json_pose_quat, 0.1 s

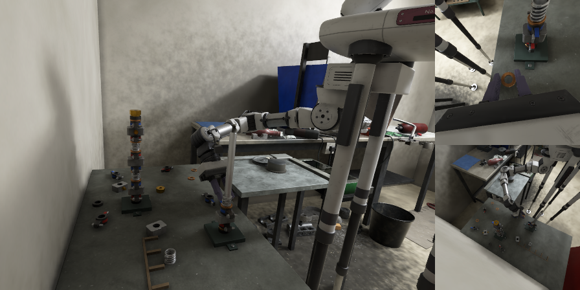R 355 395 818, -71 7 -71, 10 100 0, 30. Base. Camera -127 906 1167, 70 -67 -25, -67 -74 8
{"arm": {"position": [0.355, 0.395, 0.818], "rotation": [0.383, -0.045, -0.922, -0.019], "gripper": 0.030}, "base": [0.000, 0.000, 0.000]}

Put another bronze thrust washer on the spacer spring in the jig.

{"arm": {"position": [0.348, 0.396, 0.872], "rotation": [0.383, -0.061, -0.921, -0.026], "gripper": 0.000}}
